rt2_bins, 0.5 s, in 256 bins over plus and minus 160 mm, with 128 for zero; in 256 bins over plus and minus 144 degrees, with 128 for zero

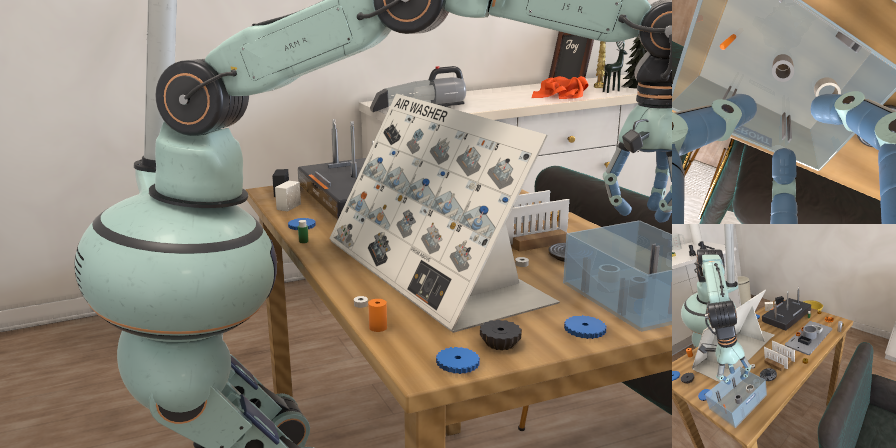R 540 -389 146, 0 1 -100, -1 100 1, 42, tips 0 -29 147, 25 15 147, -25 15 147. Base. Camera -190 -1205 496, 28 90 -34, 95 -31 -4

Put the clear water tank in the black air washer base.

0 129 128 101 128 128 128 179 128 128 128 128 128 128 128 128 128 128 128 128
